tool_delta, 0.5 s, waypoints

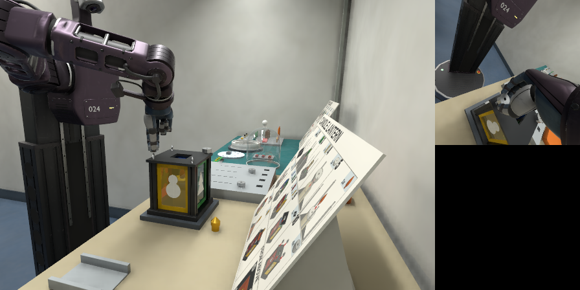R -150 134 640, -1 100 1, -22 -1 98, 17, tips 12 23 104, 20 53 106, 5 53 105, -8 35 47, -18 34 43. Base. Camera 287, 0 20 98, 100 -2 0

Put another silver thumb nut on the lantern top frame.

R500500513499499500486t501515495i498491497m500493497r500500500l500500500 B500500500
